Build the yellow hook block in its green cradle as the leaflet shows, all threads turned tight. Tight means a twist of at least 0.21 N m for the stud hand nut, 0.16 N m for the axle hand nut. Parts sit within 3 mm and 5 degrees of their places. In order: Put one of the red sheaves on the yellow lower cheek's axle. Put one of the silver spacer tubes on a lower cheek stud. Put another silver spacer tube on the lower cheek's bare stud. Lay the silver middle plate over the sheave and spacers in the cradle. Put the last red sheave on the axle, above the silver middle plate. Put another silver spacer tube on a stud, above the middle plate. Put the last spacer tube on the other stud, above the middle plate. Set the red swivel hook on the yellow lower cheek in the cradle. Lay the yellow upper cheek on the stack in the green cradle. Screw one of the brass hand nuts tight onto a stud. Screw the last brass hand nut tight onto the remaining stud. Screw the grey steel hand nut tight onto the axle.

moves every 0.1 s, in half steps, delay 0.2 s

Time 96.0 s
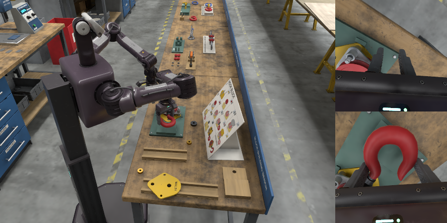C537 R494747557499600499422498437089e515648493 L473749610500600500466500594030e415641637

R498492507e497504512
Re498498504
hold
hold
R499492498502500496500
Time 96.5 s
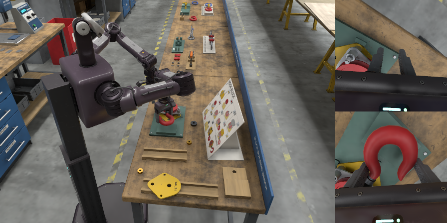C537 R493747559499600499422498437089e515648496 L473749610500600500466500594030e415641637

hold
R499498498502502499500
R500508500503506498500
R502518499
R499528498500502497500
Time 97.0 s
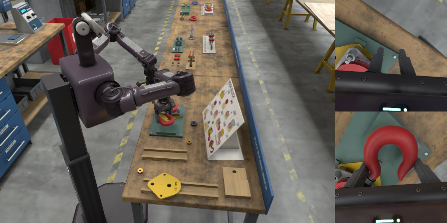C537 R494748560500600500421500439089e515649495 L473749610500600500466500594030e415641637

R497530500
R499522498
R499512498
R498506497
R498508497500500500521
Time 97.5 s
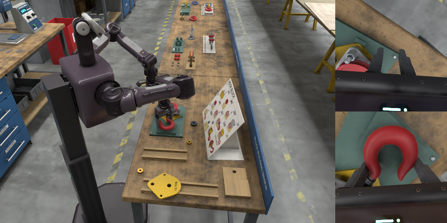C537 R494757560501600500420501440089e515654497 L473749610500600500466500594030e415641637

R499504498
hold
hold
hold
hold
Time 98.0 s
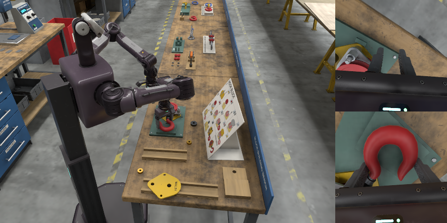C537 R494758560500600500420500440101e515655498 L473749610500600500466500594030e415641637

hold
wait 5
R499498496
hold
R500500497
hold
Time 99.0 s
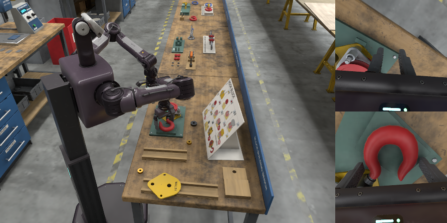C537 R494758559501600500420501440110e515655497 L473749610500600500466500594030e415641636

hold
R499486498e498488504 L508494501500498500494
R499472498 L521490502500494500500
R499456498 L541482502498476501500
R499448498500502500460 L560476503498454501500
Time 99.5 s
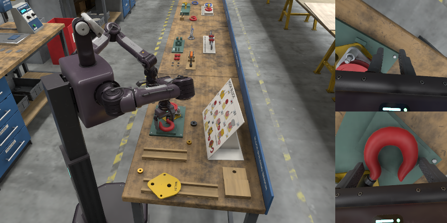C537 R494756559501600500420501440110e515652497 L475748610500600500464500593030e417641636

R499454506502516499460 L576468508498432501500
R498470511503532500460 L584466509498420501500
R496488518503554500500 L580468507498422501500
R498500521503572500460e498516517 L569472506498432501500
R498506521503578500460e494504525 L556476505498450501500
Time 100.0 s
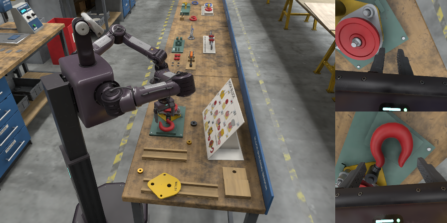C537 R494746561501600501411501455087e515650496 L494741613499600498420501560024e428644629

R496506521503572500460e494498522 L542482503498470501500
R496506518503560500460e496504515 L528486501500486500500
R497504512503548500460 L516490501502494499500
R498504511501532502471 L506494501
R499504508501518502500
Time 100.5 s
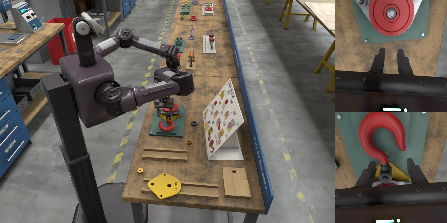C537 R494748567502600503402501518046e514651500 L507736614499600496405500530024e436645621

R498502507
hold
hold
R498498497
hold
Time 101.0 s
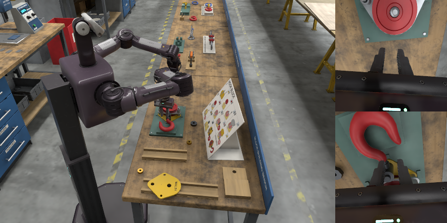C537 R494749569501600503404500530024e514652501 L508736614499600497405500530024e436645621

R499498498
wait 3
B500500496
B500501490
B500502482
B500503474
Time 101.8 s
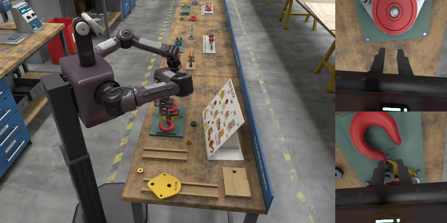C537 R494749568501600503405500530024e513652500 L508736614499600497405500530024e438645621

B500504467
B500505460
B500506454
B501506448
B501507443
